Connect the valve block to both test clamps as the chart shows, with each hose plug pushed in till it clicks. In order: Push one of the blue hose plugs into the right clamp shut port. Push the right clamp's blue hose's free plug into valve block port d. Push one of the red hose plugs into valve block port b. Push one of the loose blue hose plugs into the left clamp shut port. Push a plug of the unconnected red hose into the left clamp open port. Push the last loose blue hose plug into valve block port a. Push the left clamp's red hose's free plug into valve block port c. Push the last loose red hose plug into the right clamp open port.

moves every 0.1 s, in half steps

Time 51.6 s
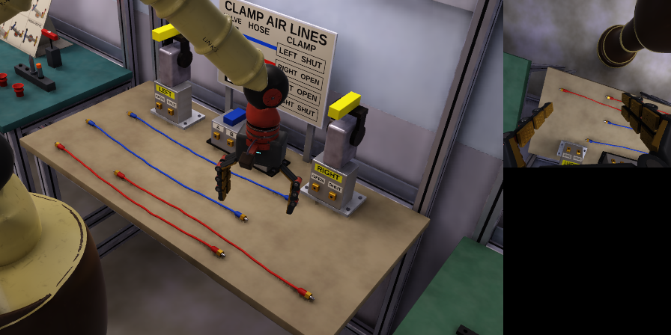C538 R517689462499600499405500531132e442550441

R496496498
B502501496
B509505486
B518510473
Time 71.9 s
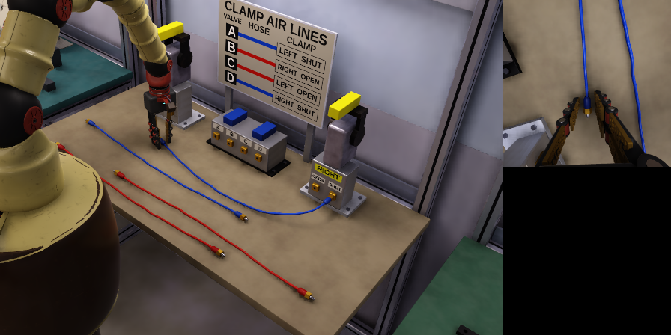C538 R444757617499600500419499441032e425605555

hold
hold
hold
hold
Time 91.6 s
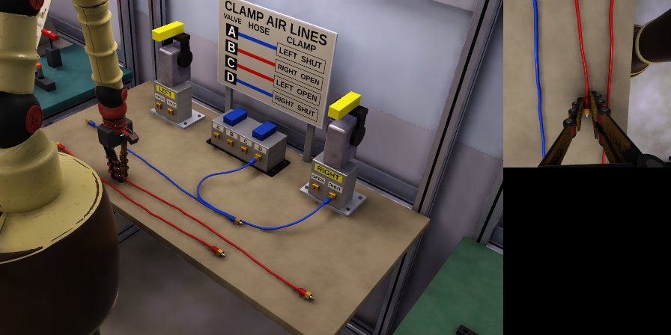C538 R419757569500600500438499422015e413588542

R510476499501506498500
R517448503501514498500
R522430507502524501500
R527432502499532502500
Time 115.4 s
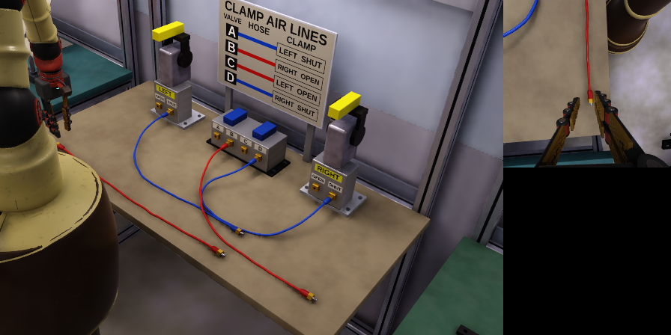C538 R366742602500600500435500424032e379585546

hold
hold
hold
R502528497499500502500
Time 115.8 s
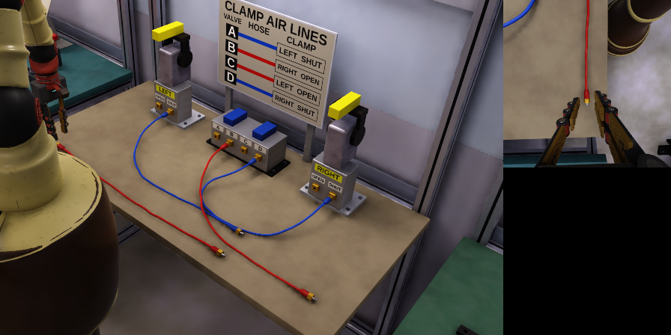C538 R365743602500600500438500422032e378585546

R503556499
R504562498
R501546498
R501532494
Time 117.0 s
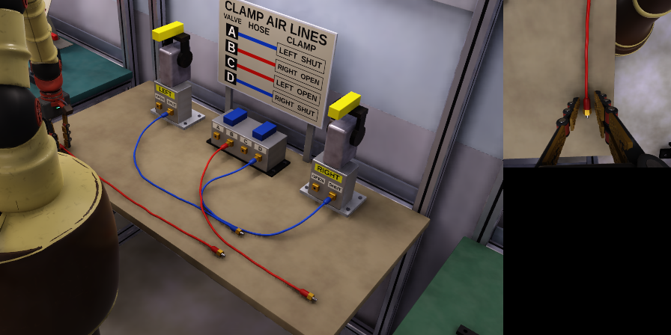C538 R366757602500600500438499422032e377596552

hold
R500506496500500500471
hold
hold
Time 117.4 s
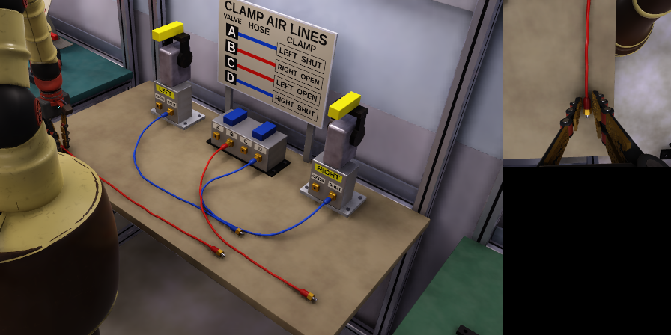C538 R365757602500600499438500422022e377597552

hold
hold
hold
hold
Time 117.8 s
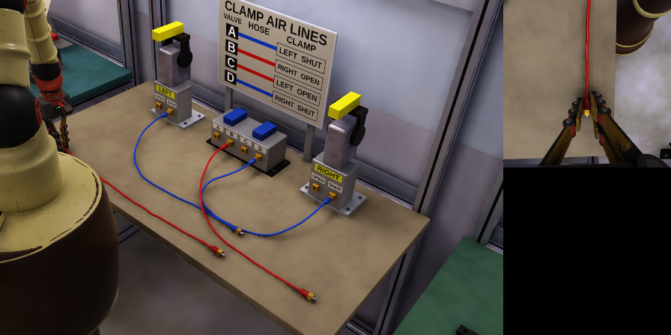C538 R365758602500600499438500422015e377597552

hold
hold
hold
hold
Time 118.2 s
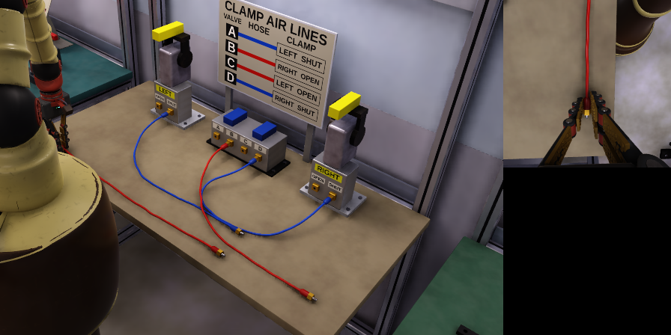C538 R365758602500600500438500422014e377597552

R507474500500506500500
R516446505499514497500
R521430511496524495500
R523434512494532491500
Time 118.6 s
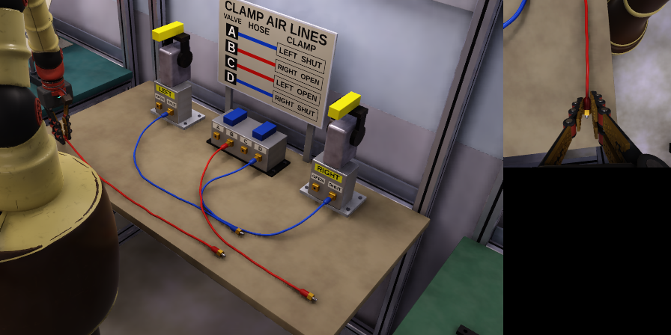C538 R369748604502600498428500430014e379591550

R529440518494536491500
R536448525495538490500
R544460532495538490500
R548472537496536491500
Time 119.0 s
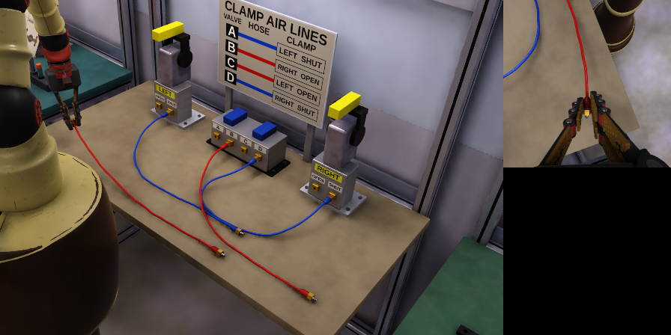C538 R377739610508599492412503452014e382587550

R551484536497536489500
R553490535498536487500
R552494537498536487500
R552496537498536487500
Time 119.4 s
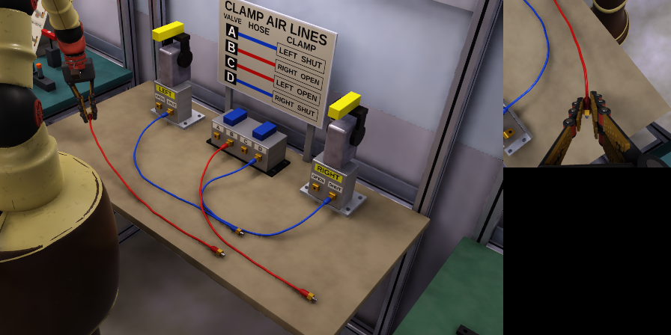C538 R388737619513598487403510477014e386591555

R552498537498536487500
R552498537501536487500
R553496535502536485500
R553496535502536485500
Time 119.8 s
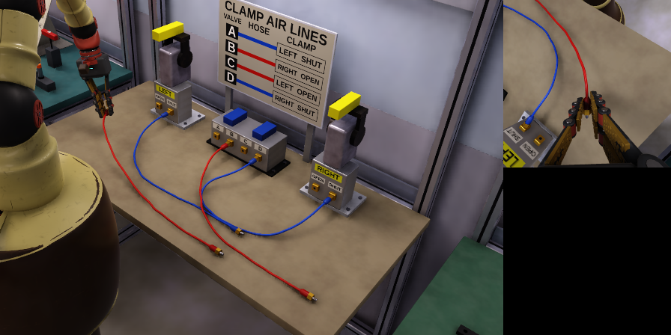C538 R400738627519597483402520504014e390598560

R553498535502534485500
R552498537502534485500
R553502535502534485500
R554506534502534485500
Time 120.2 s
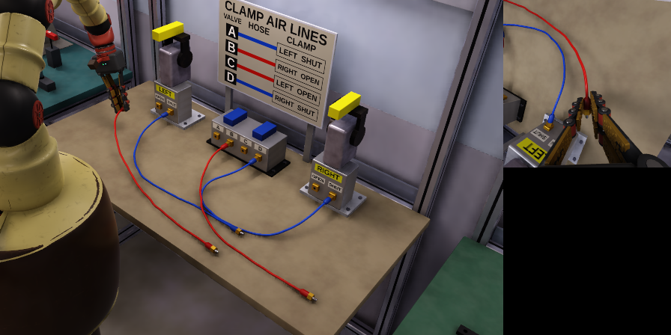C538 R411738636524594478409530529014e395608566

R555514529503534483500
R552518526506534483500
R549528516505530484500
R540532511506524487500
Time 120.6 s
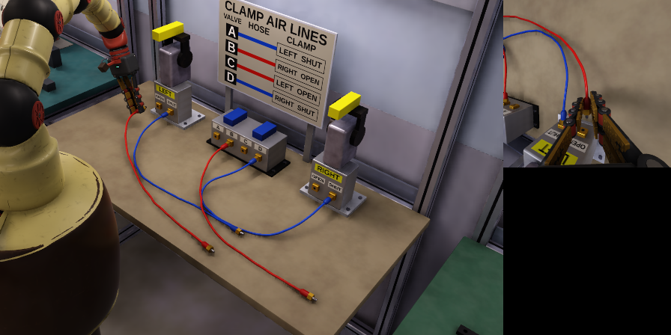C538 R422744641529592473423539550014e399620570

R525522501504514490500
hold
hold
hold
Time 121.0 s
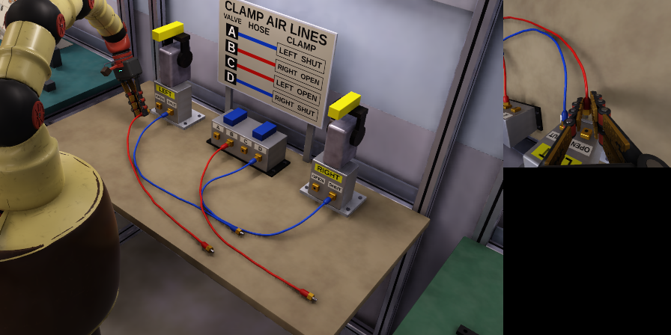C538 R424746642531591474426541553014e400624571

hold
hold
hold
R513496510500502500500
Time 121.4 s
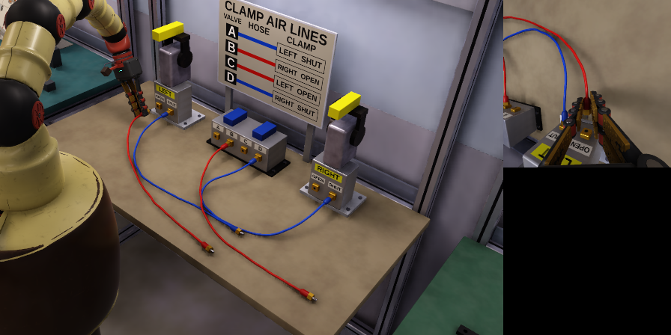C538 R424746642531591473426541553014e400625571

R523494524
R524496522
R518496516502500501500
R511494512
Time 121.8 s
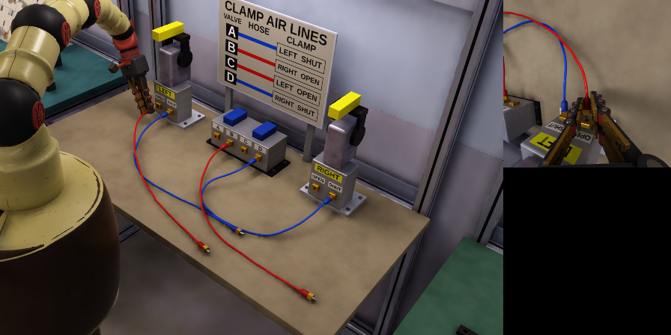C538 R429746648530591473426540554014e402631573

R507494507
R508496505
R508496505
R507496504
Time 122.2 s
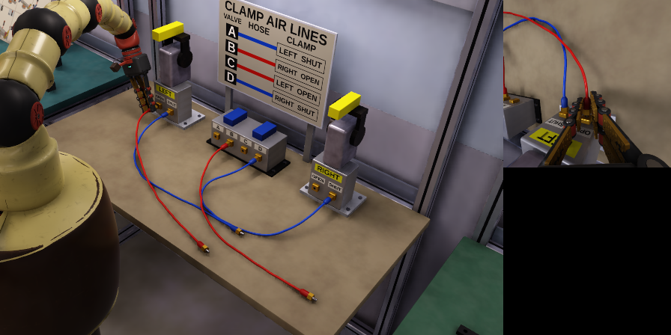C538 R430746649530591473426540554014e403633574

hold
hold
hold
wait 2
R507496504
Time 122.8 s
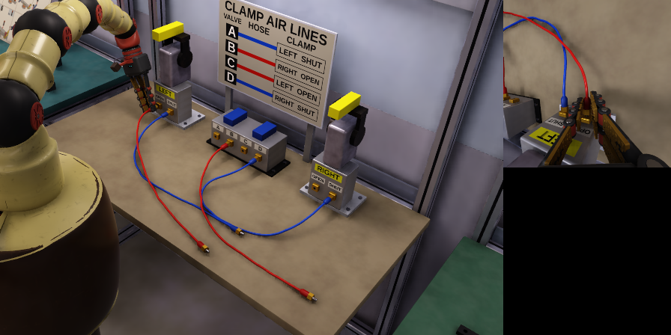C538 R430746649530591473426540554014e403634574

R511496509
R514496511
R514496511
R509496508
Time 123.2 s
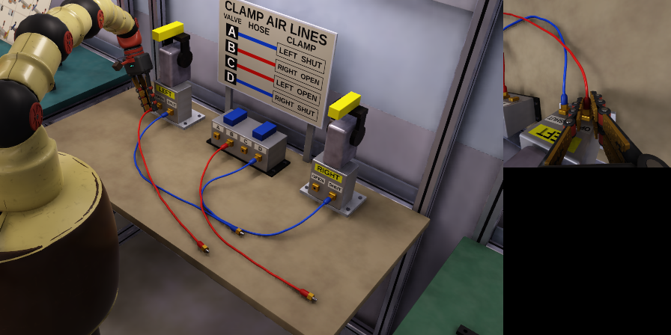C538 R431746650530591472426541554014e404638574

hold
R509496508
hold
hold
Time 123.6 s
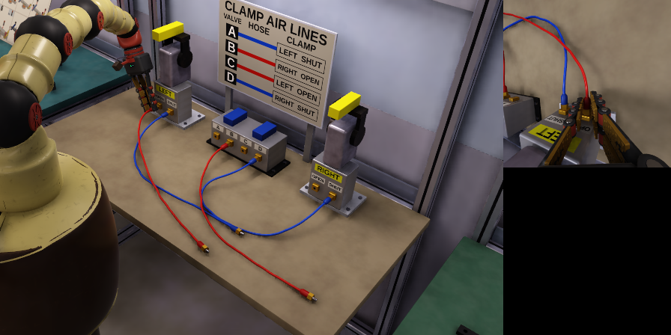C538 R431746650530591472426541554014e404639575

R504496500
R500496496
R499496494
R497496493
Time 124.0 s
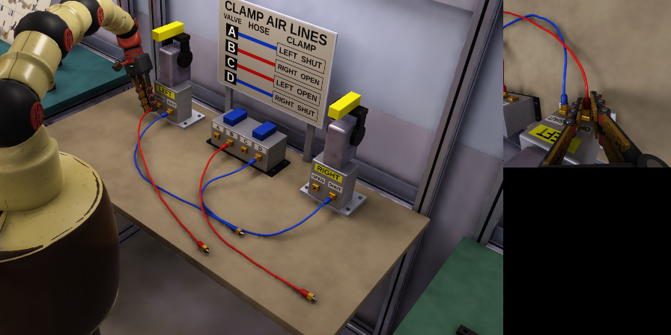C538 R431746650530591473426540554014e404636574

hold
hold
R500496496
R502496497500500500517
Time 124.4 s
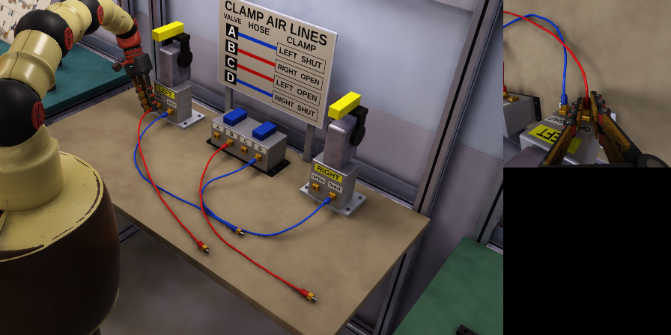C538 R431746650530591473426540554014e404635574

hold
hold
R501496498
hold
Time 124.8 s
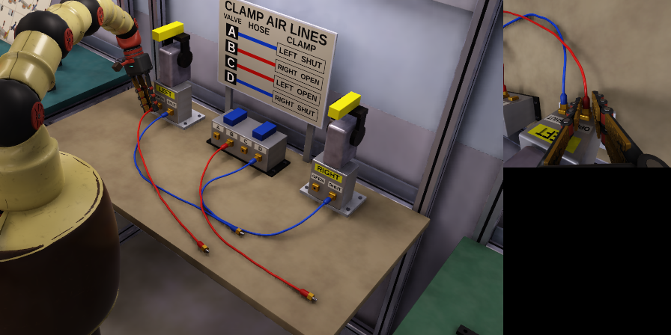C538 R431746651531591473426540554025e404636574

hold
hold
hold
R498490492
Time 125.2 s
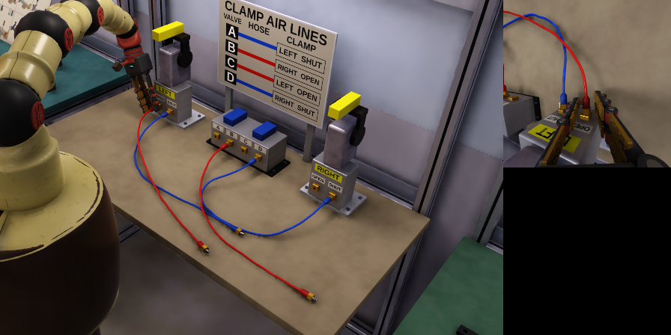C538 R431746651530591473426540554032e404635574

R486470477502502501500
R475450456504506500500
R484444431509514501500
R501454411512522500500
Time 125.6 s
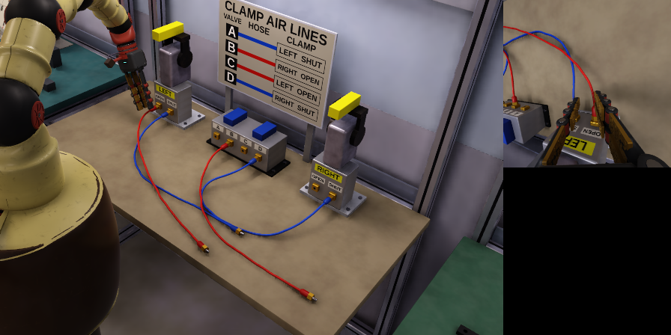C538 R428738640529593476430538561032e402618570

R524470404513528501500
R541486403512530503500
R550496401514530504500
R552498401514530504500
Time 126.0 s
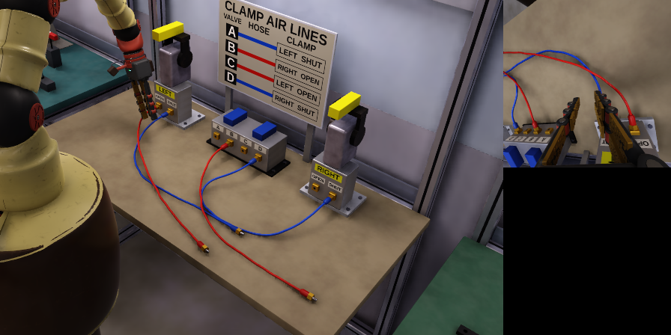C538 R436736620523596481444529578032e409598559

R551496400512530503500
R551494400512532503500
R550494401512532503500
R550496401511530505500
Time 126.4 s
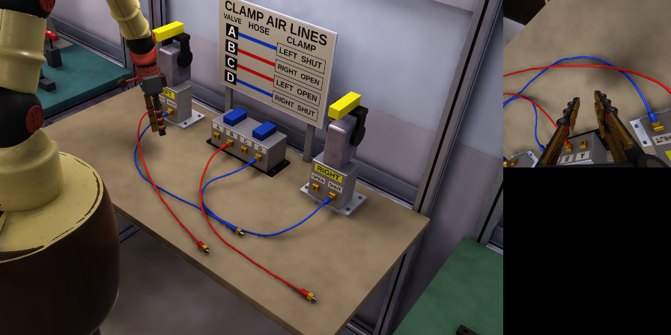C538 R447735599516598486463519591032e417586546

R551498400510530504500
R552498401510532504500
R553496403510532504500
R555496404508530505500
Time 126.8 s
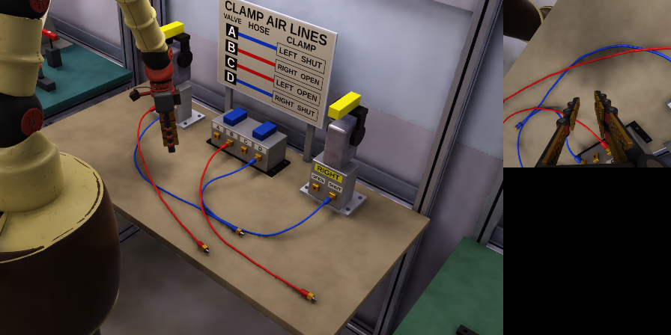C538 R457736578510599491485510598032e426579534

R557496404508530505500
R563496407508530503500
R566498409504532500500
R570498414503532499500
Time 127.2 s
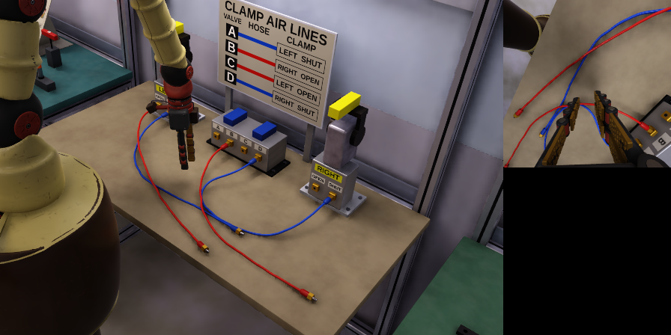C538 R471736559506600495508504600032e436575523

R572496415502530501500
R574496414503530499500
R574496414503532499500
R573498413501532498500
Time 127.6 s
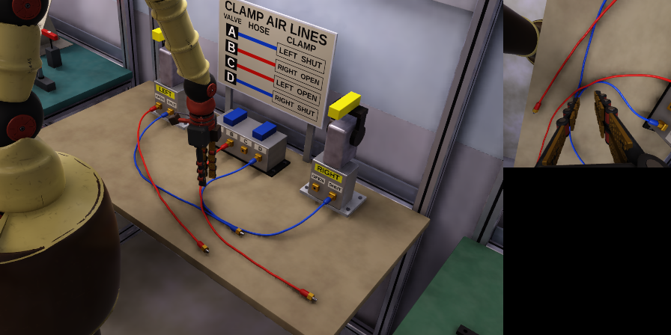C538 R486736541504600497531502595032e446573512

R573496416501530498500
R573496416501530498500
R573498416502530501500
R572500415502532501500
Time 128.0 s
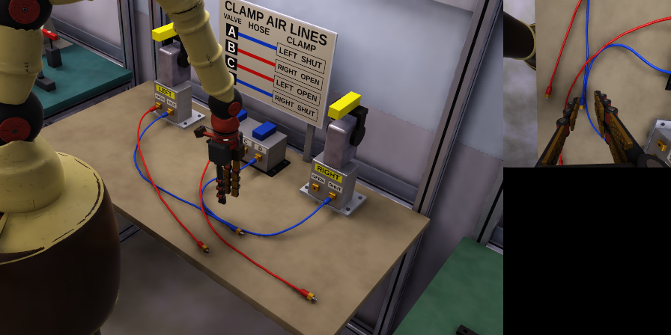C538 R502736523503600498552500586032e456574501

R569506416502532501500
R568514417502530501500
R558528425503528502500
R546534437503526502500
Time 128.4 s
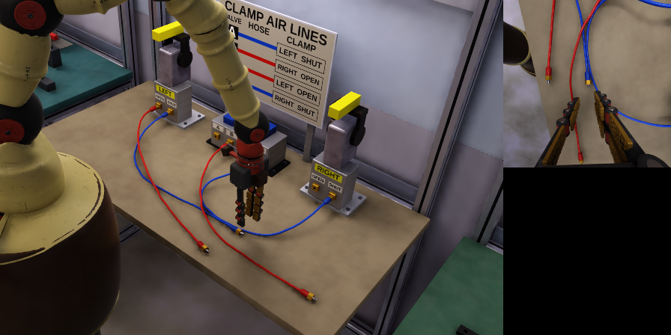C538 R515741507500600501569499572032e466578490

R526526462500516500500
R508508486498506499500
hold
hold
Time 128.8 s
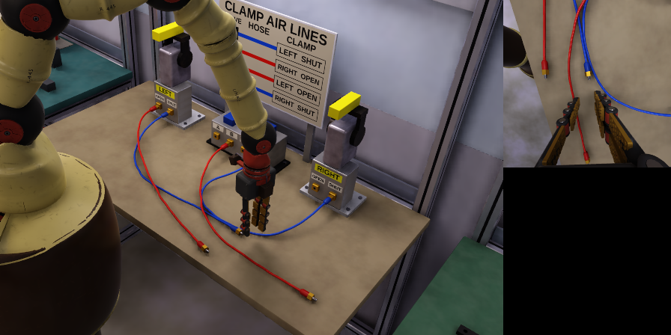C538 R518743503500600500573500568032e470581488

hold
hold
R498498499
R497498501
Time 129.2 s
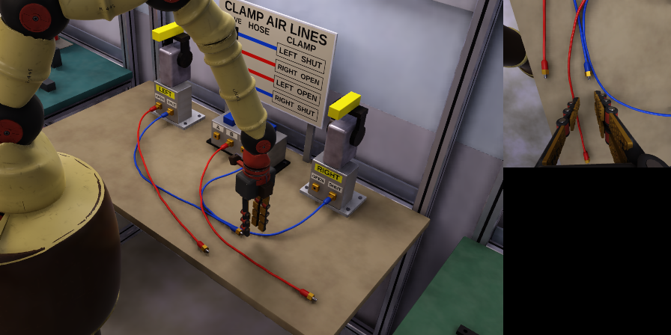C538 R518743503500600500573500569032e470581488

hold
hold
hold
hold
R498524499500496500500
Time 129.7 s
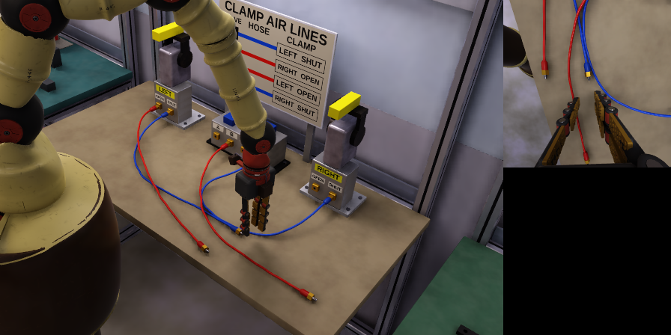C538 R518743504500600500573500569032e470582488

R498550499500492500500
R497558498
R498546499
R494532499
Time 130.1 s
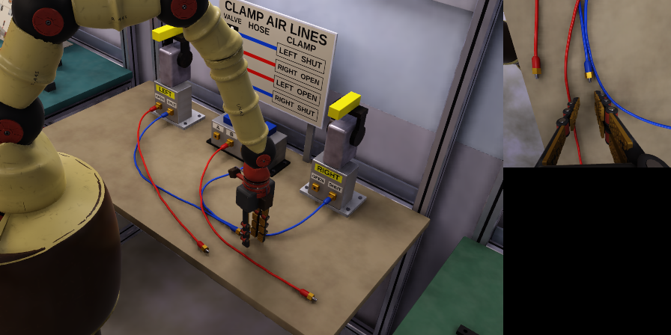C538 R518754503499600500570500571032e475590489

R494520501
R490508508
R488502516
R482500524
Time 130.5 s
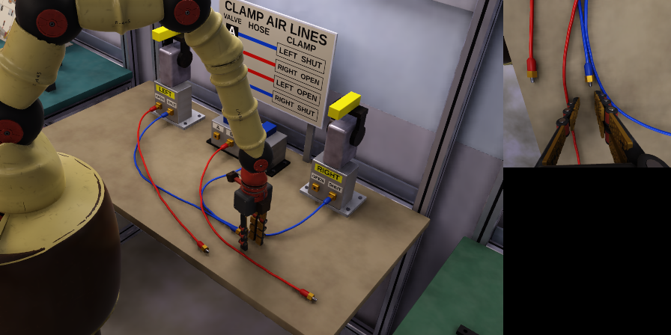C538 R517757505500600500570500571032e476592491

R478500531
R473500533
R471500531
R468500529
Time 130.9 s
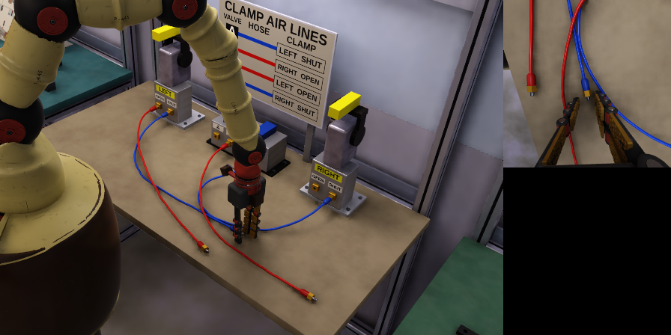C538 R512757511500600499570500571032e473592496

R470500529
R470500526
R472500523
R480500513
